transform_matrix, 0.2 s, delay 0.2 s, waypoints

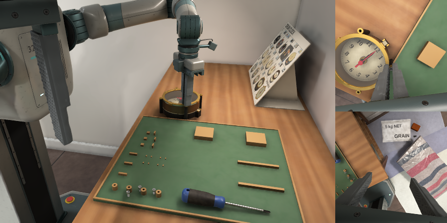R 428 -487 347, 0 0 -100, -58 -81 0, 92. L 510 183 82, -1 0 -100, 62 -79 0, 8. Base. Camera 626 -665 508, -19 86 -48, 98 21 0
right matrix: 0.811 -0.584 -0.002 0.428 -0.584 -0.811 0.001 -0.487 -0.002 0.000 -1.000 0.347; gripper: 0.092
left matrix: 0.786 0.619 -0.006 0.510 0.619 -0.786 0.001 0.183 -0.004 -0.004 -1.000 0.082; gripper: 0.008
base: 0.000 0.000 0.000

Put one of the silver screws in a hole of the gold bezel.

right matrix: 0.811 -0.584 -0.002 0.427 -0.584 -0.811 0.001 -0.487 -0.002 0.000 -1.000 0.348
left matrix: 0.929 0.370 -0.005 0.510 0.370 -0.929 -0.005 0.183 -0.006 0.003 -1.000 0.082; gripper: 0.000
